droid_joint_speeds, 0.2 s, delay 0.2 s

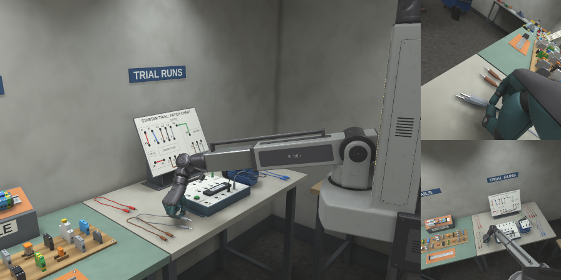R joints -6 79 170 39 -80 -79, 654 187 26, -17 4 -99, 16 99 1, 0, tips 18 41 103, 19 55 103, 7 33 76, -8 30 69, -17 31 61. Torso joints 704. Base. Camera 34 1213 667, 41 -88 -26, -91 -42 -1

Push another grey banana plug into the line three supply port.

[-0.07, 0.37, -0.002, -0.03, 0.02, 0.02, 1.00, 0.000, 0.000, 0.000, 0.000, 0.000, 0.000, 0.000, 0.000, 0.000, 0.000, 0.000, 0.000, 0.000, 0.000, 0.000, 0.000, 0.000, 0.000, 0.00]
